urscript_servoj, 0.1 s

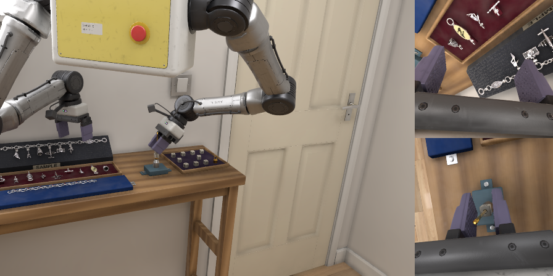R joints 47 27 -94 100 -96 54 -66, 296 12 93, -42 49 -76, 77 64 0, 24. L joints -31 18 -1 139 22 -103 0, 202 258 133, 2 -11 -99, 28 96 -10, 94. Torso joints 587. Base. Camera -922 -379 567, 93 16 -32, 20 -98 8
servoj([0.8167, 0.4690, -1.6343, 1.7483, -1.6683, 0.9438, -1.1580]) # right
rq_move(191) # right
servoj([-0.5353, 0.3207, -0.0158, 2.4255, 0.3847, -1.7997, 0.0086]) # left
rq_move(0) # left
set_torso([0.587])
set_base([0.000, 0.000, 0.0000])

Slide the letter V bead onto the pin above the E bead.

servoj([0.8206, 0.4713, -1.6332, 1.7566, -1.6688, 0.9466, -1.1509]) # right
set_base([0.000, 0.000, -0.0003])
